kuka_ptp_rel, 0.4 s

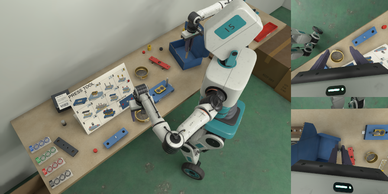R joints 124 58 -109 123 -69 90 -88, 361 -238 1018, 0 0 -100, 50 87 0, 15. L joints 121 78 -112 115 99 -94 -9, 382 380 977, 0 0 -100, 71 71 0, 86. Torso joints 350. Base. Camera 23 979 2172, 28 -50 -82, -87 -49 0

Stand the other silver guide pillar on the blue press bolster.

R: PTP_REL {A1 -0.25, A2 -0.12, A3 -0.05, A4 -0.44, A5 -0.05, A6 -0.14, A7 -0.32}
R: GRIP(0.3)
L: PTP_REL {A1 -0.34, A2 -0.52, A3 -0.18, A4 -0.73, A5 0.04, A6 0.31, A7 -0.29}
SET_base({forward 12.9, left 0.0, turn_left 0.50})
